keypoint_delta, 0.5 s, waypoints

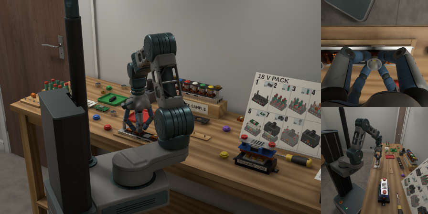R -96 819 1663, 0 100 0, -18 0 98, 28, tips 0 -24 157, 23 0 158, 0 23 157, -24 0 157. Base. Camera 875, 0 40 92, 100 0 0

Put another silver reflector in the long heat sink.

R499500500502500492499500510t500494501i506500500m500506500r494500500 B500500500
